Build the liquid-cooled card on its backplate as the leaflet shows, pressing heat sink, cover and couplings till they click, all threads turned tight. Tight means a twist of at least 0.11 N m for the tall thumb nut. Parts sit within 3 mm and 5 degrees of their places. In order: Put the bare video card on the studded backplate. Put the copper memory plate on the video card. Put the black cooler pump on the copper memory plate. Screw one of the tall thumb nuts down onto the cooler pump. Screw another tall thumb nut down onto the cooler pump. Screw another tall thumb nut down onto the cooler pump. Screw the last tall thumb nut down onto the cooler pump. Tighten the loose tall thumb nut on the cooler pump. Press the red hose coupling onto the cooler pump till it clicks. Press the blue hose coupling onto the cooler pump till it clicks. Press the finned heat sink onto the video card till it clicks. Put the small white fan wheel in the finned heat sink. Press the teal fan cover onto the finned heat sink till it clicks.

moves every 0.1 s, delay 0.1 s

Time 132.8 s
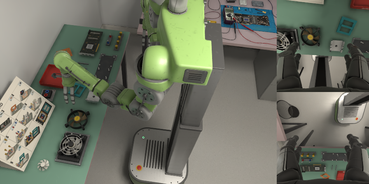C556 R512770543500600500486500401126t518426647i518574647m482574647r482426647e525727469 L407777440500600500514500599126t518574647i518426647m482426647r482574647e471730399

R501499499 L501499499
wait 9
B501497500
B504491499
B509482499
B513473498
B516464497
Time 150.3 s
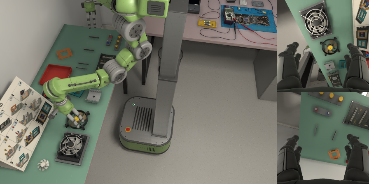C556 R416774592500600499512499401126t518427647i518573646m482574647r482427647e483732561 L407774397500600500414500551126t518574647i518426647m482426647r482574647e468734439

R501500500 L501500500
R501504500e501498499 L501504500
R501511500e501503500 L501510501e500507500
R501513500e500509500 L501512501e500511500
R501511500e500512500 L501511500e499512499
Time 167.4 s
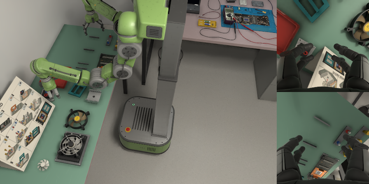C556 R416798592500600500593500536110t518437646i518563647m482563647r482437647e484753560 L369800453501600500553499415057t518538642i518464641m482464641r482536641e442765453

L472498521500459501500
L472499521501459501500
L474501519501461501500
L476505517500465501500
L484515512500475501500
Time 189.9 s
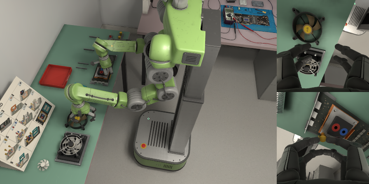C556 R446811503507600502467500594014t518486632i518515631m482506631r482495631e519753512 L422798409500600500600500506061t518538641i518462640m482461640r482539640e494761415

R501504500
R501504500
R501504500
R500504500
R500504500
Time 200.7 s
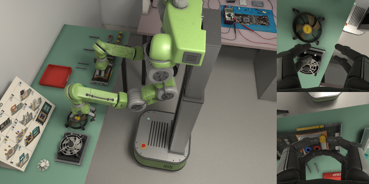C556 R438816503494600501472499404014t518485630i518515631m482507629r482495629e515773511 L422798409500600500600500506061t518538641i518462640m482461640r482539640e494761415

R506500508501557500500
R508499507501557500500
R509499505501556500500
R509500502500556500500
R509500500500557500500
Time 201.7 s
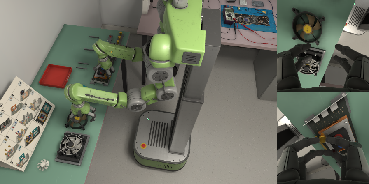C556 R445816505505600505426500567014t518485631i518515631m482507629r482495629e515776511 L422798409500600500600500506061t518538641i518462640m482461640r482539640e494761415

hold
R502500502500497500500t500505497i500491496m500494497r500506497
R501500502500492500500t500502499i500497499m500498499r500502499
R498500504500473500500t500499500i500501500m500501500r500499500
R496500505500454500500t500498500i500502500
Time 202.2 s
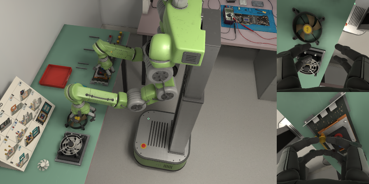C556 R445816505505600505427500568014t519485631i518515631m482507629r482495629e515776511 L422798409500600500600500506061t518538641i518462640m482461640r482539640e494761415

R494500504500446500500t500497500i500503500m500502500r500498500
R492500501500445500500t500497500i500503500m500502500r500498500
R492499499500445500500t500497500i500505500m500506500r500494500
R493499498500445500500t500499500i500502500m500508501r500491501
R494499497500445500500t500501500i500499500r500491501
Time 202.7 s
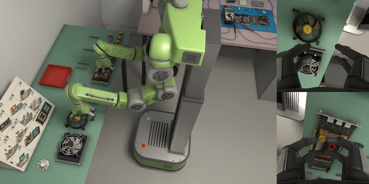C556 R441816506499600507403501476021t519481631i518518631m482510629r482491630e515775511 L422798409500600500600500506061t518538641i518462640m482461640r482539640e494761415

R495499495499445500500i500498500
R496500493499445500500
R497499493500445501500m500501500
R499499492500445501500
R500499492500445500500
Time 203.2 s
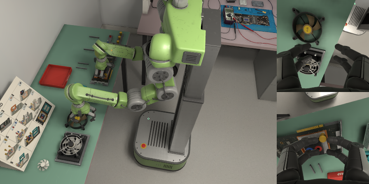C556 R437816503494600502473500404020t519482631i518518631m482517630r482483631e515773511 L422798409500600500600500506061t518538641i518462640m482461640r482539640e494761415

R502500492500445500500
R504499492499445500500
R506499493499445500500
R507499495500446500500
R509500496500445500500
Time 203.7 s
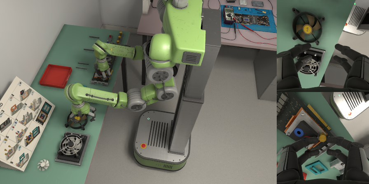C556 R438816498495600495570499429020t519482631i518518631m482517630r482483631e516771511 L422798409500600500600500506061t518538641i518462640m482461640r482539640e494761415

R509500498499445500500
R509499500499445500500
R509499501500445501500
R509500502500445501500
R508500504500445500500
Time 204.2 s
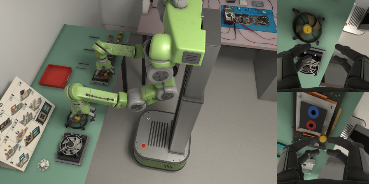C556 R443816497502600493597500525020t519482631i518518631m482517630r482483631e517767511 L422798409500600500600500506061t518538641i518462640m482461640r482539640e494761415

R507499506500445500500
R506499507500445500500
R505499508500444500500
R503500508500447500500
R502500506500461500500
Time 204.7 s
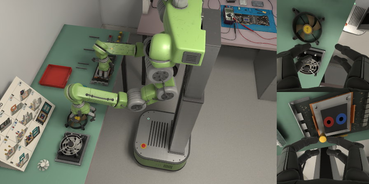C556 R446816500507600498526500596020t519482631i518518631m482517630r482483631e518762512 L422798409500600500600500506061t518538641i518462640m482461640r482539640e494761415

R501499504500476500500
R501499502500488500500
hold
hold
R501500500t500503500i500497500m500498500r500503500
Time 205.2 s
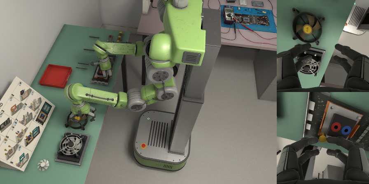C556 R446816502508600501484500599020t519482631i518518631m482517630r482483631e518760512 L422798409500600500600500506061t518538641i518462640m482461640r482539640e494761415

R501500501t500505500i500495500m500495500r500505500
R501500501500501500500t500505500i500495500r500505500
R501500500500503500500t500499500i500499500m500495500r500505500
R501500500500505500500i500500499m500495500r500505500
R501500499500509500500m500495500r500505500
R501500497500519500500m500495501r500505500
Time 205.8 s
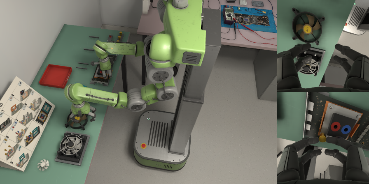C556 R446816502508600501488500599016t519484631i518515631m482511630r482489631e518760512 L422798409500600500600500506061t518538641i518462640m482461640r482539640e494761415

R501500496500529500500m500495500r500505500
R500500494500542500500t500503499i500498499m500499499r500502499
R498500493500552500500t500506498i500494498m500496497r500505497
R496499493500556500500
R495500494500556500500i500493497m500495497
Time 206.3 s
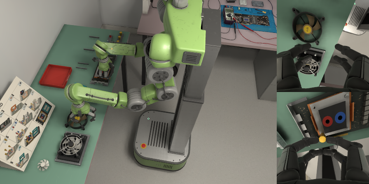C556 R446816499507600496551500586015t519484630i518515630m482507630r482494630e518763512 L422798409500600500600500506061t518538641i518462640m482461640r482539640e494761415

R494500496500556500500i500493497
R493500498500557500500
R492501499500557500500t500505498i500492496m500495497r500505497
R492500501500557500500
R493500503500557500500t500505497i500490495m500493496r500507496
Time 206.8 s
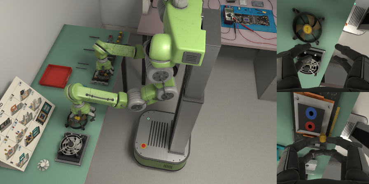C556 R442816497500600493600500496014t519485631i518515631m482506630r482494630e517769511 L422798409500600500600500506061t518538641i518462640m482461640r482539640e494761415

R493501505500556500500
R494501506501556500500t500507496i500488494m500492495r500508495
R496500507501557500500
R497500508500557500500
R499500509500557500500
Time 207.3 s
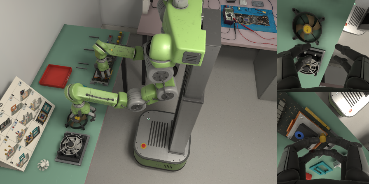C556 R438816500494600497544500410014t519485631i518515631m482506630r482494630e516772511 L422798409500600500600500506061t518538641i518462640m482461640r482539640e494761415

R501500509500557500500
R503500509500557500500
R504500509501556500500
R506500508501556500500
R507500507501557501500
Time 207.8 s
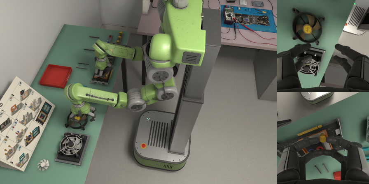C556 R438816504495600504442500419014t519485631i518515631m482506630r482494630e515774511 L422798409500600500600500506061t518538641i518462640m482461640r482539640e494761415

R508500505500557500500
R509500503500556500500
R510500501500557500500
R510500500500557500500
R509500498500554500500
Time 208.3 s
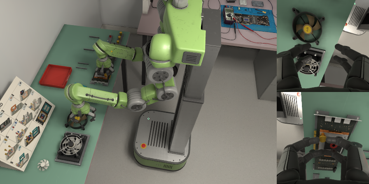C556 R442816506501600507401500513014t519485631i518515631m482506630r482494630e515776511 L422798409500600500600500506061t518538641i518462640m482461640r482539640e494761415

R506500498501540500500
R504500499500524500500
R502500500500511500500
hold
R501500501500500500500
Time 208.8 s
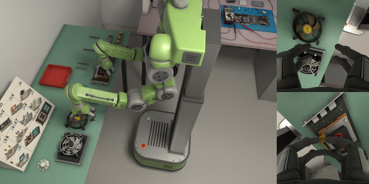C556 R445816505505600505429500570014t519485631i518515631m482506630r482494630e515777511 L422798409500600500600500506061t518538641i518462640m482461640r482539640e494761415

hold
Rt500506497i500491495m500493496r500507496
R501500501500498500500t500502499i500497499m500498499r500502499
R501500502500493500500t500499500i500501500m500501500r500499500
R498500503500474500500t500498500
R495500504500455500500t500498500i500503500m500502500r500498500
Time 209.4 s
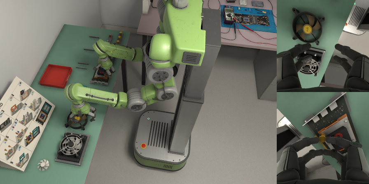C556 R445816505504600506422500563015t519484631i518515631m482507630r482493630e515777511 L422798409500600500600500506061t518538641i518462640m482461640r482539640e494761415

R494500503500447500500t500497500i500503500m500502500r500498500
R493499502500446500500t500496500i500505500m500506500r500494500
R492499500500445500500t500499500i500503500m500509500r500491500
R493500498500445500500i500501500
R494499496499445500500t500502500i500498500m500505501
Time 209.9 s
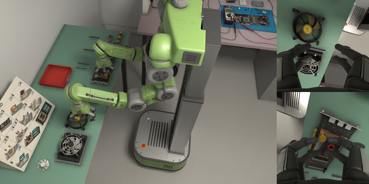C556 R440816506498600507405501467023t519481631i518520631m482514630r482487630e515776511 L422798409500600500600500506061t518538641i518462640m482461640r482539640e494761415

R495499495499446500500r500497501
R495499494500446501500
R497500493500446500500
R499499492500445500500
R501499492500445500500
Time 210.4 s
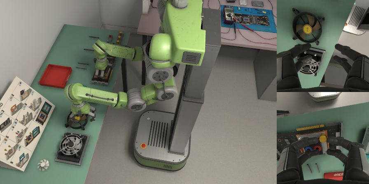C556 R437816503494600502480500402019t519482631i518518631m482517631r482483631e515774511 L422798409500600500600500506061t518538641i518462640m482461640r482539640e494761415

R503500492500445500500
R504499492499445500500
R505499493499445500500
R507500495500446500500
R508499496500446501500
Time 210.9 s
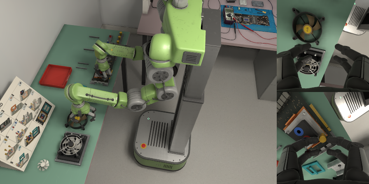C556 R439816498496600495575500434019t519482631i518518631m482517631r482483631e516772511 L422798409500600500600500506061t518538641i518462640m482461640r482539640e494761415

R509499497499445500500
R509499499499445500500
R509500501500445500500
R509500503500445500500
R508499504500446500500
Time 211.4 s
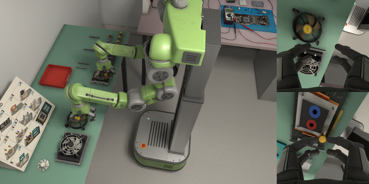C556 R443816497503600493595499532019t519482631i518518631m482517631r482483631e517769511 L422798409500600500600500506061t518538641i518462640m482461640r482539640e494761415

R507499505500446500500
R506500506499445500500
R505499508499445500500
R503499508500448501500
R502500506500460501500
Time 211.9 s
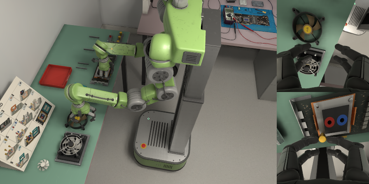C556 R446816500508600497531500595019t519482631i518518631m482517631r482483631e518763512 L422798409500600500600500506061t518538641i518462640m482461640r482539640e494761415

R501500504500475500500
R501499502500489500500
R501499501500497500500
hold
hold
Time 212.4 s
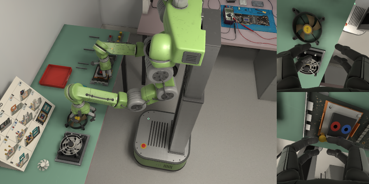C556 R447816502508600501488500599019t519482631i518518631m482517631r482483631e518761512 L422798409500600500600500506061t518538641i518462640m482461640r482539640e494761415

Rt500503500i500497500m500497500r500503500
R501500500500501500500t500505500i500495500m500495500r500505500
Rt500505500i500495500m500495500r500505500
R501500500500502500500t500499500i500495500m500495500r500505500
R501501500500505500500i500500499m500495500r500505500
R501501499500510500500m500495500r500505500
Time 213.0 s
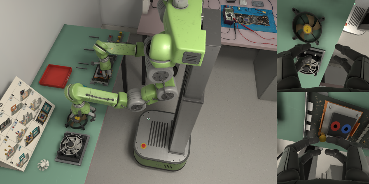C556 R447816502507600501491500600015t519484631i518515632m482512631r482488631e518761512 L422798409500600500600500506061t518538641i518462640m482461640r482539640e494761415

R501501497500519500500m500495500r500505500
R500500495500529500500m500495500r500505500
R499499494500541500500t500503499i500496499m500497498r500503498
R498500493500551500500t500505498i500494498m500496497r500504497
R497500493500556500500
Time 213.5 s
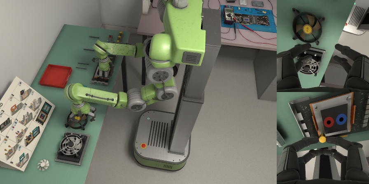C556 R446816500507600497536500593016t519484631i518515630m482507631r482493631e518764512 L422798409500600500600500506061t518538641i518462640m482461640r482539640e494761415

R495500494500557500500t500505498i500493497m500496497r500505497
R494500495500557500500
R493500497500556500500
R493500499500556500500i500492496m500495497
R492500501500557500500t500505498i500491496m500494497r500506497
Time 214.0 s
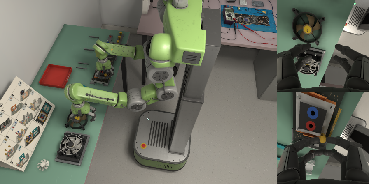C556 R442816497500600493600500503014t519485630i518515631m482506630r482494630e517769511 L422798409500600500600500506061t518538641i518462640m482461640r482539640e494761415

R492500503500557500500
R493500504500556500500t500506497i500489495m500493496r500507496
R494500506500556500500
R495500507500557500500t500507497i500487494m500491495r500509495
R497500508500557500500
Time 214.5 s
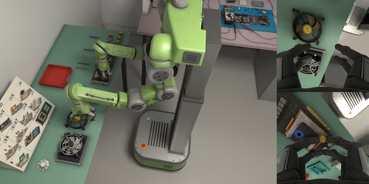C556 R438816499494600496550499413014t519485631i518515631m482506630r482494630e516773511 L422798409500600500600500506061t518538641i518462640m482461640r482539640e494761415

R499500509501557500500
R501501509501557500500
R502501509500556500500
R504501509500557500500
R506501508501557500500
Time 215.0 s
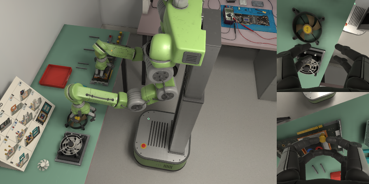C556 R438816504495600503447500415014t519485631i518515631m482506630r482494630e515775511 L422798409500600500600500506061t518538641i518462640m482461640r482539640e494761415

R507500507501557500500
R509500505501557500500
R509501504501557500500
R510501502500556500500
R510501500500557500500
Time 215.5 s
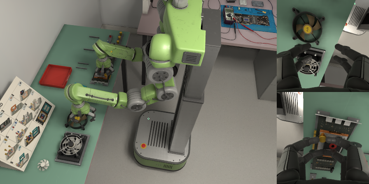C556 R442816506501600507400500507014t519485631i518515631m482506630r482494630e515776511 L422798409500600500600500506061t518538641i518462640m482461640r482539640e494761415

R509500498501554500500
R507500498501540500500
R504501499500525500500
R503501500500512500500
hold
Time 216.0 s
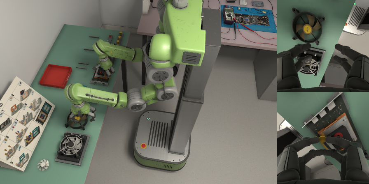C556 R445816505505600505431500573014t519485631i518515631m482506630r482494630e515777511 L422798409500600500600500506061t518538641i518462640m482461640r482539640e494761415

hold
R501499501500500500500
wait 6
Rm500492495
Ri500488493r500508495
R501500501500499500500t500504498i500494497m500497498r500503498
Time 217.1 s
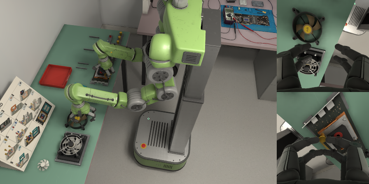C556 R445816505505600505432500574014t519485631i518514631m482506630r482494630e515777511 L422798409500600500600500506061t518538641i518462640m482461640r482539640e494761415

R501500501500496500500t500499500i500500501m500501500r500499500
R500501503500481500500i500501500m500503500r500497500
R497501505500461500500t500498500i500502500m500503500r500497500
R494501504500448500500t500497500i500503500m500503500r500497500
R493500502500444500500t500496500i500504500m500504500r500496500
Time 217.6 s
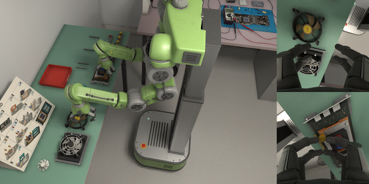C556 R444816506504600506413500550016t519484631i518515631m482508630r482492630e515777511 L422798409500600500600500506061t518538641i518462640m482461640r482539640e494761415

R492499500500443500500t500496499i500506499m500509500r500491500
R493499499500443500500t500499499i500502499
R493499497500444500500t500502500i500499500m500506501
R494499496500444500500t500503500m500502501
R495500494499444500500i500498500
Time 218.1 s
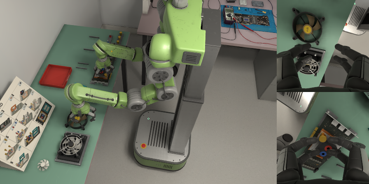C556 R439816506497600506415500447023t519480631i518520631m482517630r482483630e515776511 L422798409500600500600500506061t518538641i518462640m482461640r482539640e494761415

R497500493499444500500
R498499492500444500500
R500499492500443500500
R502500492500443500500
R503499492499444501500
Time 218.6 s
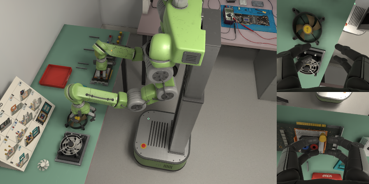C556 R437816501494600500506500400020t519482631i518518631m482517631r482482630e515774511 L422798409500600500600500506061t518538641i518462640m482461640r482539640e494761415

R505499493499444500500
R507499494500444500500
R508499495500443501500
R509500497500443500500
R510500499500444500500
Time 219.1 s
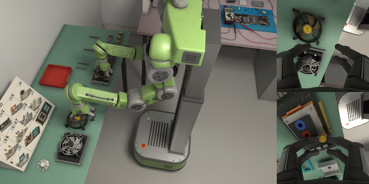C556 R440816497497600494591500458020t519482631i518518631m482517631r482482630e516772511 L422798409500600500600500506061t518538641i518462640m482461640r482539640e494761415

R510499501499444500500
R509499502499443500500
R508499504500443500500
R508500506500443500500
R506500507500444500500
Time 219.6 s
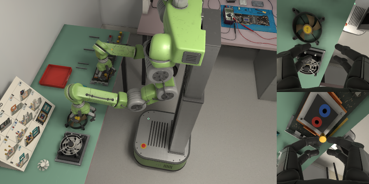C556 R444816498504600494586500551020t519482631i518518631m482517631r482482630e517768511 L422798409500600500600500506061t518538641i518462640m482461640r482539640e494761415

R504499508500444500500
R503499508500444500500
R502499507499454500500
R501500505499469500500
R501500503500483500500
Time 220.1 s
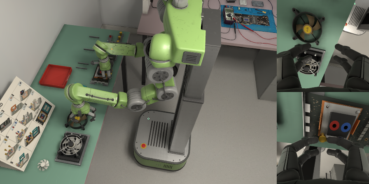C556 R446816502508600501492500600020t519482631i518518631m482517631r482482630e518762512 L422798409500600500600500506061t518538641i518462640m482461640r482539640e494761415

hold
hold
Ri500499500m500499500
Rt500505500i500495500m500495500r500504501
hold
R501500500500501501500t500501500i500495500m500495500r500505500
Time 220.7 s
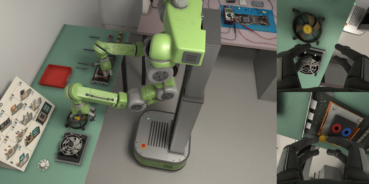C556 R446816503508600502477500597018t519483631i518517631m482516631r482483630e518762512 L422798409500600500600500506061t518538641i518462640m482461640r482539640e494761415

R501500500500502501500t500499500i500500499m500495500r500505500
R501500500500505500500m500495500r500505500
R501500499500510499500m500495500r500505500
R501500497500519500500m500495500r500505500
R501500495500529500500m500495500r500505500
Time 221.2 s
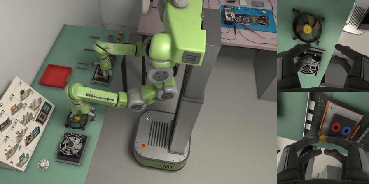C556 R447816502508600501485500599016t519483631i518515630m482509631r482490631e518762512 L422798409500600500600500506061t518538641i518462640m482461640r482539640e494761415

R500500494500539500500t500504498i500496499m500497498r500503498
R499499494500547500500t500505498i500494498m500496497r500504497
R498499493500551500500t500506498i500493498m500495496r500505496
R496500494500552500500t500505498
R495500495500552500500i500493497m500495497r500505497
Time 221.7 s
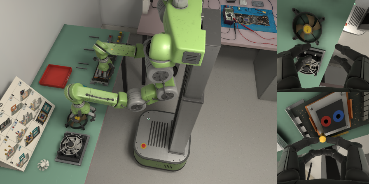C556 R446816499506600496558500581014t519485631i518515630m482506630r482493630e517766511 L422798409500600500600500506061t518538641i518462640m482461640r482539640e494761415

R494501496500552500500t500505497i500492496m500494497r500506497
R494501498500552500500t500506497i500491495
R493500499500552500500i500490495m500493496r500507496
R493501501500552500500
R493500502500553500500t500507496i500488494m500491495r500509495
